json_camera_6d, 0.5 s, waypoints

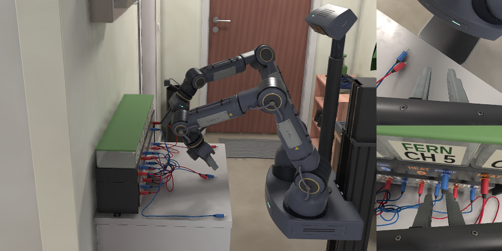R -98 -12 1971, -58 79 20, -17 -36 92, 20. L 87 142 1737, 49 67 56, 48 32 -81, 24. Base. Camera 858, 1 -93 -36
{"right": {"position": [-0.098, -0.012, 1.971], "rotation": [-0.800, -0.495, -0.340, -0.171, -0.355, 0.919], "gripper": 0.020}, "left": {"position": [0.087, 0.142, 1.737], "rotation": [0.727, -0.665, 0.168, 0.483, 0.322, -0.814], "gripper": 0.024}, "base": [0.000, 0.000, 0.000]}

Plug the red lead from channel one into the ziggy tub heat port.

{"right": {"position": [-0.013, -0.014, 1.955], "rotation": [-0.437, -0.301, -0.848, -0.839, -0.203, 0.504], "gripper": 0.020}, "left": {"position": [0.060, 0.150, 1.823], "rotation": [0.826, -0.508, -0.244, -0.057, 0.356, -0.933], "gripper": 0.024}, "base": [0.000, 0.000, 0.000]}
